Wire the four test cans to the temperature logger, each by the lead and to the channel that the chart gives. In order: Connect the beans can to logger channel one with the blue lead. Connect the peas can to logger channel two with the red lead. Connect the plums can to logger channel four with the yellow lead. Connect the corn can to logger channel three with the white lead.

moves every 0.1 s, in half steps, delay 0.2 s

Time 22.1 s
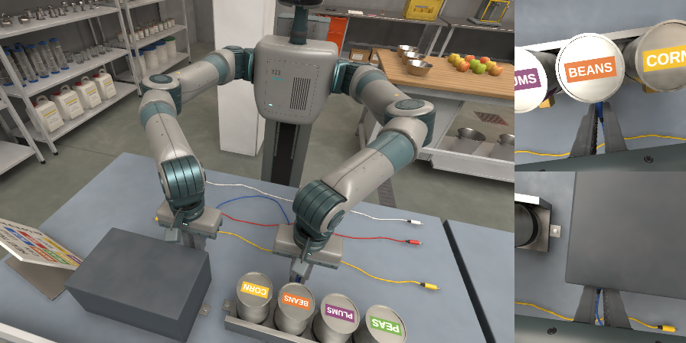C540 R472645339500600502403500523010e441575417 L533645325501600502403500523010e591568384

hold
R495500482
R497500488 L497500488
R498500494 L500500494
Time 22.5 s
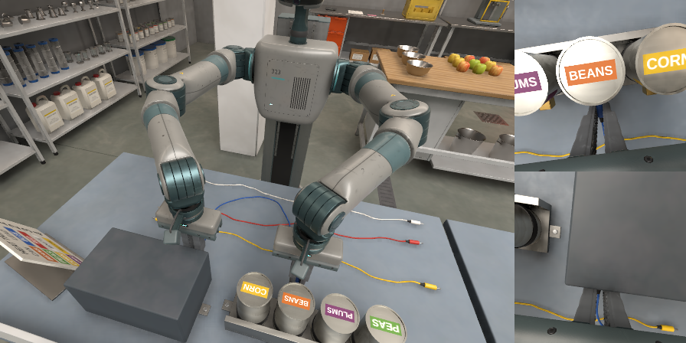C540 R472645339500600503403500523010e442575417 L533645325501600502403500523010e590569385

R500500500 L500500500
R500498506e481492507 L502500506
R500498506e488490505 L502500506
Re494496502
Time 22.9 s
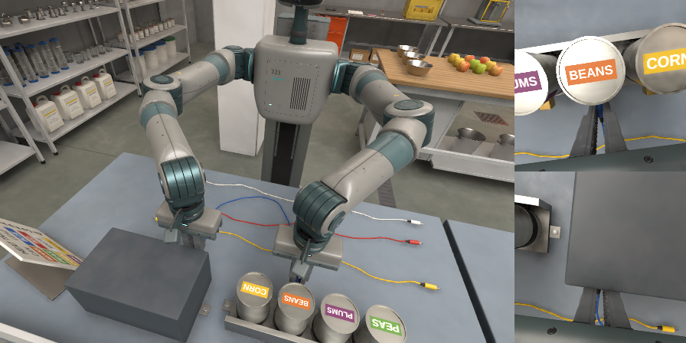C540 R472645339500600501403500523010e439574418 L533645325500600500403500523010e593568384

hold
hold
hold
R500498506500500500516 L500498506500500500516
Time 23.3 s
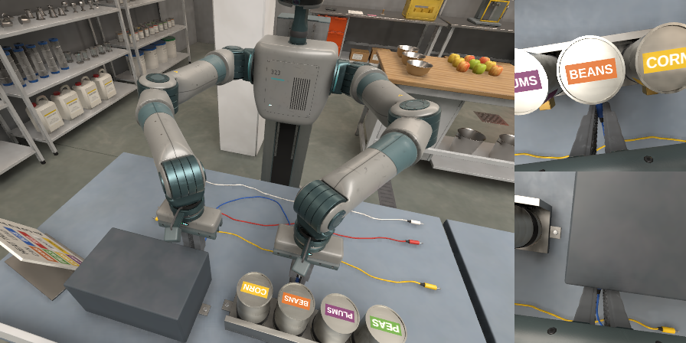C540 R472645339500600500403500523010e438573418 L533645325500600500403500523010e594567384

hold
hold
hold
R502488506500502500500 L503486508500496500500
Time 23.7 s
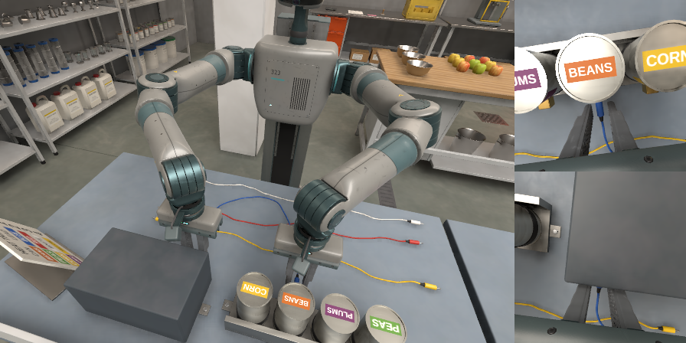C540 R472645340500600500403500523026e437573419 L533645325500600500403500523026e595567384

R503472512500504500500 L507464516500490500500e504474504
R501456520500512500500 L522446526500480500500e527460506
R496450530500522500500 L545444537500470500500
R489456537500532500500 L565456541500462500500
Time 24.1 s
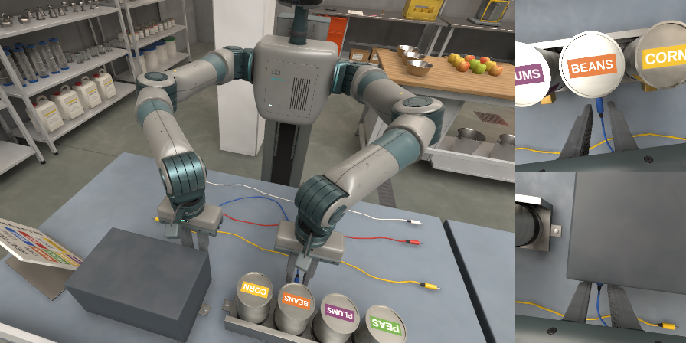C540 R472642341500600500403500525026e436571419 L534641327500600500402500518026e597562385

R481466542500536500500 L581470538500456500500
R471474544500538500500 L587480538502454500500
R465482547500536500500e452484530 L589484537502454500500
R463484547500536500500 L589486537502456500500
